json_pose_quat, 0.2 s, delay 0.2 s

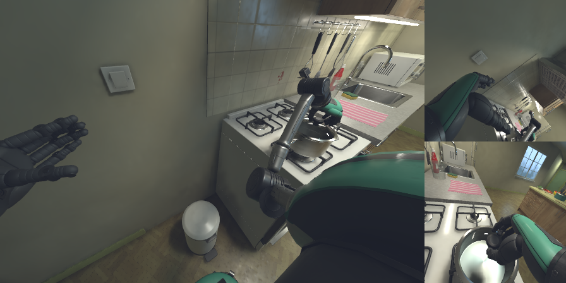R 312 -696 188, 21 -35 -91, -54 -82 19, 39, tips 15 24 124, 23 78 126, 4 78 125, -12 72 122, -28 74 109. L 369 51 320, -3 -99 11, -99 2 -11, 96, tips 15 12 123, 21 -106 124, 4 -106 125, -13 -107 122, -28 -104 102. Camera 106 -46 476, 64 -42 -64, -52 -85 4
{"right": {"position": [0.312, -0.696, 0.188], "rotation": [0.145, 0.942, -0.263, 0.150], "gripper": 0.039, "thumb": [0.015, 0.024, 0.124], "index": [0.023, 0.078, 0.126], "middle": [0.004, 0.078, 0.125], "ring": [-0.012, 0.072, 0.122], "little": [-0.028, 0.074, 0.109]}, "left": {"position": [0.369, 0.051, 0.320], "rotation": [0.506, 0.437, -0.502, 0.549], "gripper": 0.096, "thumb": [0.015, 0.012, 0.123], "index": [0.021, -0.106, 0.124], "middle": [0.004, -0.106, 0.125], "ring": [-0.013, -0.107, 0.122], "little": [-0.028, -0.104, 0.102]}}

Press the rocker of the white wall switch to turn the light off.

{"right": {"position": [0.305, -0.704, 0.240], "gripper": 0.064, "thumb": [0.016, 0.008, 0.124], "index": [0.021, 0.085, 0.125], "middle": [0.004, 0.089, 0.125], "ring": [-0.012, 0.086, 0.122], "little": [-0.028, 0.088, 0.109]}}
